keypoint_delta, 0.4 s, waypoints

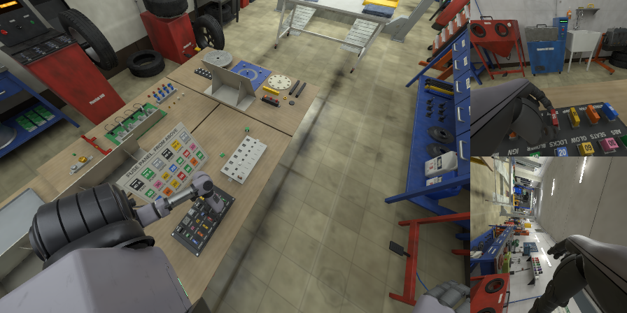R 507 493 -138, 95 30 -3, 19 -52 84, 96, tips 15 -12 123, 26 105 124, 5 106 125, -16 106 122, -40 102 103. L -123 862 118, -28 84 -47, -91 -7 41, 13, tips 14 -27 124, 22 -63 125, 5 -46 63, -12 -43 56, -28 -40 51. Base. Camera 1763, 0 87 49, 100 0 0

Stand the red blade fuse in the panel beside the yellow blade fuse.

R500500499t500500500r500500500 L499502499496499503504500499t500501500i500499500m500500500r500500500l500500501 B500500500
